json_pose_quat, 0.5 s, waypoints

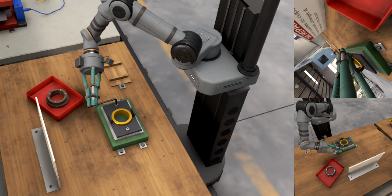R 577 61 95, 25 86 -45, 2 -46 -89, 16. Base. Camera 820 1041 1209, -30 -61 -73, -92 38 6
{"arm": {"position": [0.577, 0.061, 0.095], "rotation": [0.514, -0.849, 0.056, -0.111], "gripper": 0.016}, "base": [0.000, 0.000, 0.000]}

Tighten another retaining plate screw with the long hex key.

{"arm": {"position": [0.577, 0.064, 0.094], "rotation": [0.515, -0.852, 0.038, -0.082], "gripper": 0.017}}
